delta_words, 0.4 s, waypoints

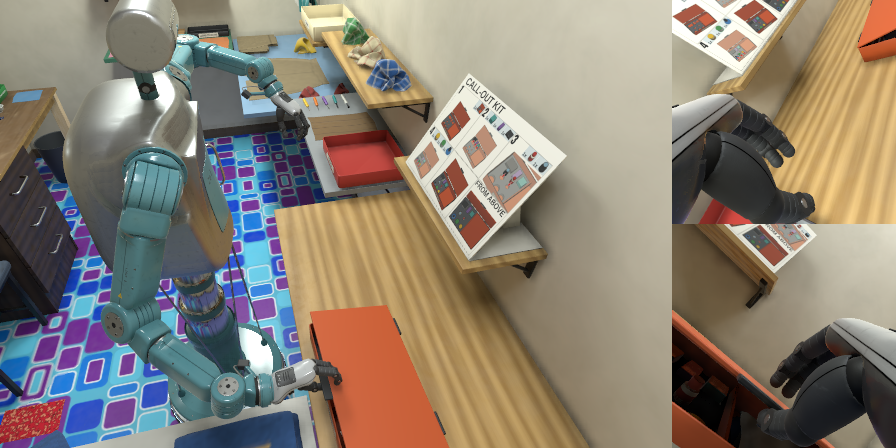R -19 887 466, 65 74 17, 71 -68 19, 23, tips 15 27 124, 21 66 126, 4 66 126. L -143 694 1219, 6 99 -12, -89 11 45, 39, tips 15 -20 124, 21 -74 125, 4 -74 126. Base. Camera 1012, 0 66 75, 100 0 0

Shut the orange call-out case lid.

R down 4 near 1 tipaway 0 close 1t500501501i500500500m500500500 L right 0t500500500i500500500m500500500 B500500500
